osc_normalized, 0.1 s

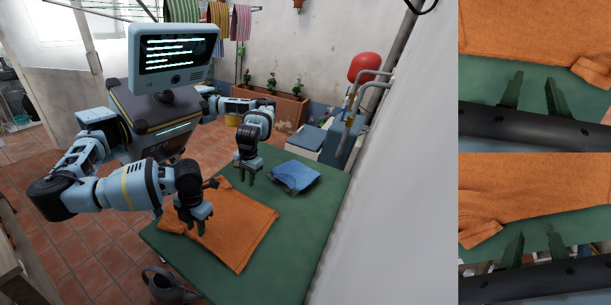R 556 -193 859, 6 1 -100, 98 17 6, 34. L 528 91 862, 6 0 -100, -100 -1 -6, 34. Base. Camera 897 -425 1409, -56 62 -55, 73 69 3

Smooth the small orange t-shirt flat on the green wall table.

[-0.092, -0.017, -0.012, -0.001, 0.011, 0.015, 0.39, -0.093, -0.014, -0.018, 0.000, 0.009, -0.025, 0.38, 0.000, 0.000, 0.000]
